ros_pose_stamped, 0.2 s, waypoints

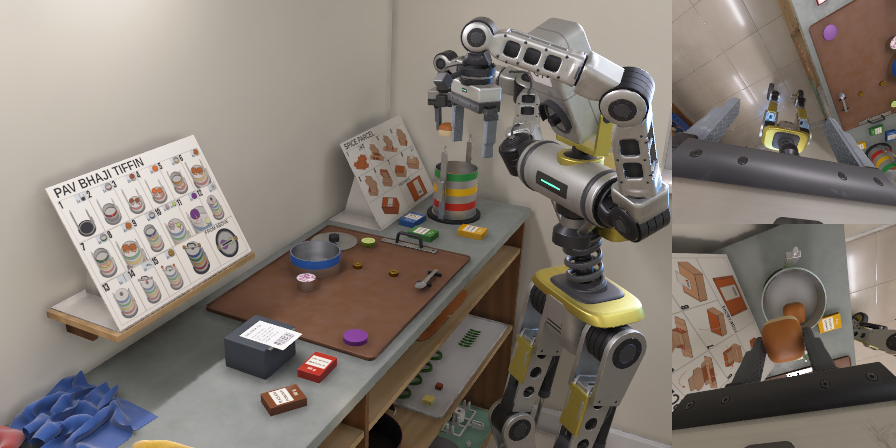R 8 -699 297, -8 0 -100, -58 81 5, 48. L 389 108 507, 0 0 -100, 0 -100 0, 110. Base. Camera 1123 1361 928, -31 -87 -38, -94 34 0
right_pose: {position: {x: 0.0081, y: -0.6989, z: 0.2971}, orientation: {x: 0.306, y: -0.951, z: -0.014, w: 0.038}}
right_gripper: {position: 0.0479}
left_pose: {position: {x: 0.3888, y: 0.1078, z: 0.5072}, orientation: {x: -1.000, y: -0.001, z: 0.000, w: 0.000}}
left_gripper: {position: 0.1100}
base: {forward: 0.0000, left: 0.0000, turn_left: 0.000}

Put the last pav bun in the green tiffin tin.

right_pose: {position: {x: 0.0090, y: -0.6992, z: 0.2971}, orientation: {x: 0.306, y: -0.951, z: -0.014, w: 0.039}}
right_gripper: {position: 0.0471}
left_pose: {position: {x: 0.3891, y: 0.1088, z: 0.5072}, orientation: {x: -1.000, y: -0.001, z: 0.000, w: 0.000}}
base: {forward: 0.0000, left: 0.0000, turn_left: -0.058}
